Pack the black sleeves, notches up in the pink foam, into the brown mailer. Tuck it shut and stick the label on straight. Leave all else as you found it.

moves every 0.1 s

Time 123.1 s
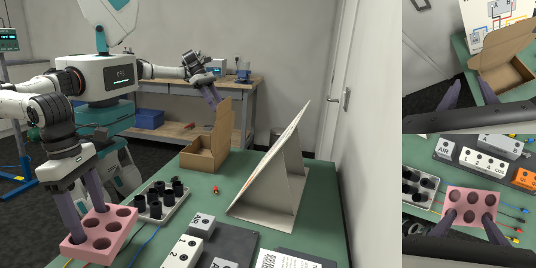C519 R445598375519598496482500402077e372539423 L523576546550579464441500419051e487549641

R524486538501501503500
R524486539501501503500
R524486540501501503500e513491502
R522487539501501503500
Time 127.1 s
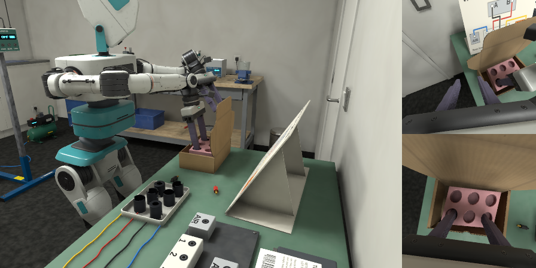C519 R503607508521597492464500407075e437535460 L523576546550579464441500419051e487549641

R500523500
R500517500500501500530
R499508500
hold
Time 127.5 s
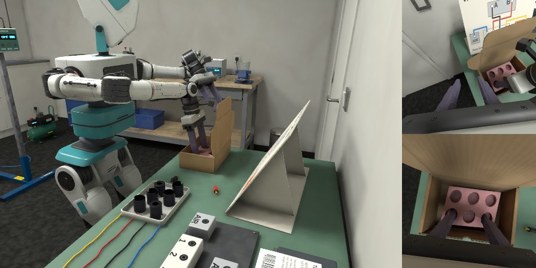C519 R503614508521597491463499407076e437539460 L523576546550579464441500419051e487549641

R500502500
hold
R500500500
R499497500
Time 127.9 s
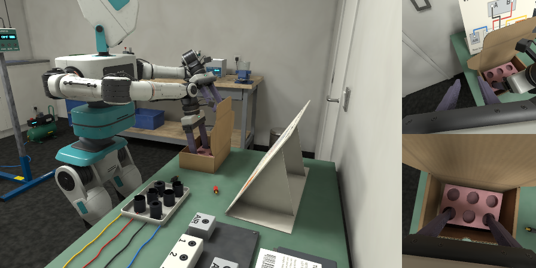C519 R503615508521597491463500407105e437539460 L523576546550579464441500419051e487549641

R500484500
R500469499500500500460
R497465491500503500460
R495467481499506500460
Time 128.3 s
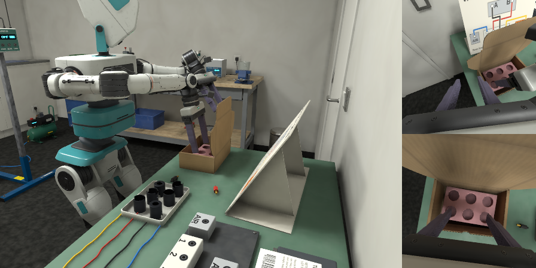C519 R502604507521597491462500408093e436534459 L523576546550579464441500419051e487549641

R492471470499510499460
R489474462499513499472
R486479459498514499500e480485479
R484485458497514500500
